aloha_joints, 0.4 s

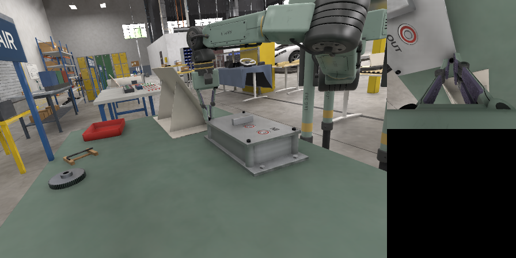R joints -21 111 79 110 66 92 -145, 571 -277 955, 0 0 -100, 80 -59 0, 9. Torso joints 615. Base. Camera 1068 248 1139, -60 -74 -30, -75 65 -12
[-0.358, 1.942, 1.379, 1.916, 1.159, 1.611, -2.538, 0.07, 0.615, 0.000, 0.000, 0.000]

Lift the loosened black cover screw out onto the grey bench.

[-0.359, 1.955, 1.376, 1.910, 1.146, 1.611, -2.647, 0.00, 0.615, 0.000, 0.000, 0.000]
